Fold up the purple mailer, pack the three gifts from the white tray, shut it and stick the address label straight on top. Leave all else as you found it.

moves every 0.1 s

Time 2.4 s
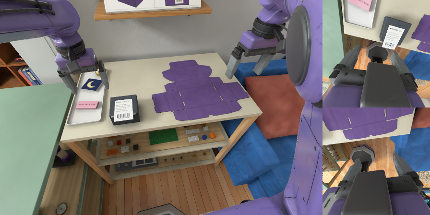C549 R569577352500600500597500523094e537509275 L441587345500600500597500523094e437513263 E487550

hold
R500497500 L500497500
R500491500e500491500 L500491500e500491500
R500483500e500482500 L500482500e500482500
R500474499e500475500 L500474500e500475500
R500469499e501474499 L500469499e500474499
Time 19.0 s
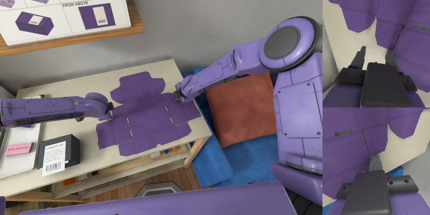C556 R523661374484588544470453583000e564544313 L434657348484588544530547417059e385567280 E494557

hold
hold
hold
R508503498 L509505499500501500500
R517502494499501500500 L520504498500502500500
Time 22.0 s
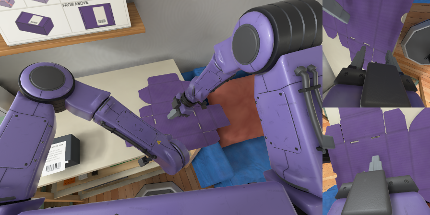C556 R511657338452587490478499598000e543533305 L505652303490588546519547414060e440563305 E494557

R496520498 L511501487
R499513500 L503501496500500500500
R500507500
hold
hold
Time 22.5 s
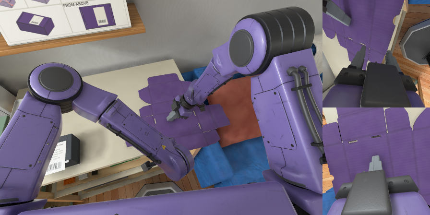C556 R511660338451587490478499598000e544537308 L506652301490588546519547414060e445563305 E494557

hold
hold
L500500502
L500500503
hold
hold
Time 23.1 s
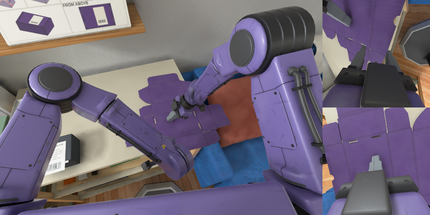C556 R511659338451587490478499598000e544537308 L506652301490588546519547414060e444563305 E494557

hold
L507507500
L514513499500499500500
L513521499
L507523501e510517500
L500520506
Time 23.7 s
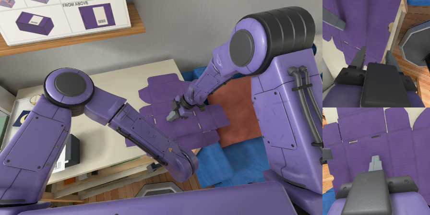C556 R510659338451586490478499598000e544537308 L510659301489588546520547414060e450568305 E494557

L497512511
L497502513
L498493512
L498482511
L498473513e488484500
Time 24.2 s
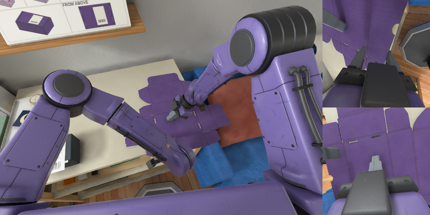C556 R511659338451587490478499598000e544536308 L509659305490588546520547414061e447568306 E494557

L497469519e483483500
L495470525500500500500e481485499
L494477530497499499500e476490499
R499507499 L493484534493499498500e472497499
L492493536488500497500e468508499
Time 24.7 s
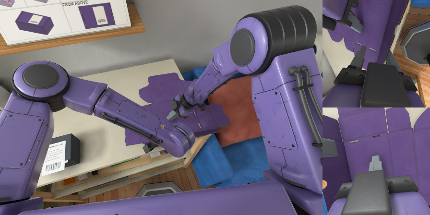C556 R511659338451587490478499598000e544536308 L508647312490590543520544412061e437562305 E494557

L491501538484500496500e468516499
L491511537481500496500e473524499
L491517535482499496500e483527500
L493521528487500497500
L495519521493500498500
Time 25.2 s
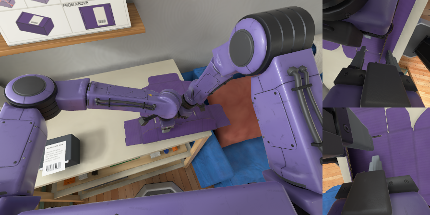C556 R511660338451587490478499598000e544537308 L504650327496598518522518404061e427572305 E494557

L498507508498500500500
L500496497502499501500
L503489485507499502500
L505485475510500502500e505480500
L507489469511500502500e509484501
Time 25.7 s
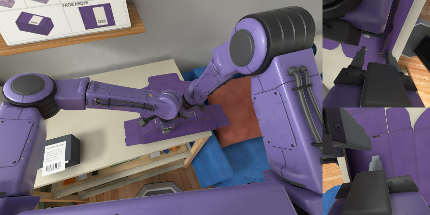C556 R511659338451587490478499598000e544536307 L505648325496598519522520405060e428569304 E494557

L507497469509500502500
L507507469507500502500
L507516470505500502500
L504520481e514506502
L502519494e507513501
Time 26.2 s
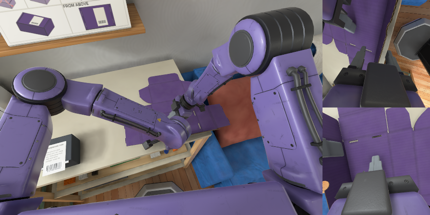C556 R511660338451587490478499598000e544537308 L508652311493595530521531407060e435567306 E494557

L500513502e502510500
hold
hold
L500500501
hold
